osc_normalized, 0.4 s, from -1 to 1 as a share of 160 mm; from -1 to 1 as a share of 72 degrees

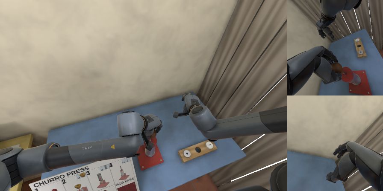R 522 -304 1133, 33 -7 -94, 88 -34 33, 67, tips 17 5 123, 27 88 125, 6 88 125, -13 40 67. L 401 -100 1133, 0 -1 -100, -59 81 -1, 36, tips 17 -19 124, 26 -71 125, 6 -71 125, -14 -43 56. Base. Camera 129 -13 1695, 67 -11 -74, -17 -99 0

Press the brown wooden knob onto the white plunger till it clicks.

[0.000, 0.000, 0.000, 0.000, 0.000, 0.000, -0.39, 0.000, 0.000, 0.000, 0.000, 0.000, 0.000, 0.000, 0.000, 0.000, 0.000, 0.000, 0.000, -0.004, 0.000, -0.056, 0.000, 0.000, 0.000, 0.58, 0.000, 0.000, 0.000, 0.000, 0.000, 0.000, 0.000, 0.000, 0.000, 0.000, 0.000, 0.000, 0.000, 0.000, 0.000]
